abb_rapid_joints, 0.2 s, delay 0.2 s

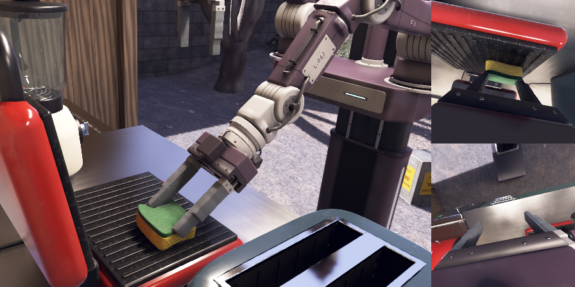R joints -1 19 91 0 70 1, 433 -181 286, 0 0 -100, 0 100 0, 110. L joints -4 67 75 -2 -14 2, 725 140 88, 79 -6 -61, 7 100 -1, 69. Torso joints 785. Camera 1029 580 428, -61 -69 -38, -77 64 7
T_ROB_R: MoveAbsJ [-1.1,19.0,90.7,0.0,70.4,1.0], vmax, fine, tool0;
T_ROB_R: g_MoveTo 110.0;
T_ROB_L: MoveAbsJ [-3.9,66.9,74.5,-2.2,-13.8,2.5], vmax, fine, tool0;
T_ROB_L: g_MoveTo 68.9;
Set_torso [784.9];

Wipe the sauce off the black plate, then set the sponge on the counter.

T_ROB_R: MoveAbsJ [-1.1,19.0,90.6,0.0,70.4,1.1], vmax, fine, tool0;
T_ROB_L: MoveAbsJ [-3.5,67.1,74.3,-1.0,-13.4,1.1], vmax, fine, tool0;
T_ROB_L: g_MoveTo 67.4;
